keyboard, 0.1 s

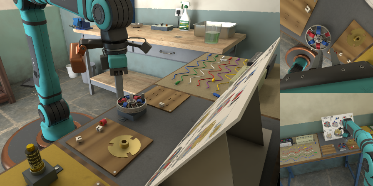R -69 271 552, 1 100 0, 18 0 -98, 24. Camera 371, -1 45 89, 100 3 0

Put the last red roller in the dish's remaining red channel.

> a9 f9 s9 e8
